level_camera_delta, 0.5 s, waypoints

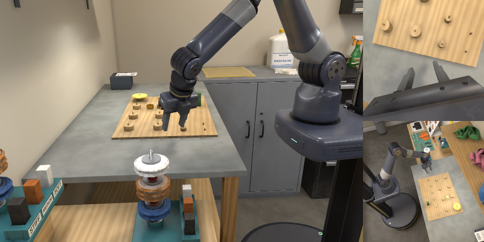R -32 337 855, -20 92 33, 86 0 51, 50. Base. Camera 1302, -1 36 93, 100 2 0

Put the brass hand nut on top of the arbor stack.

R462496625482564496500 B500500500
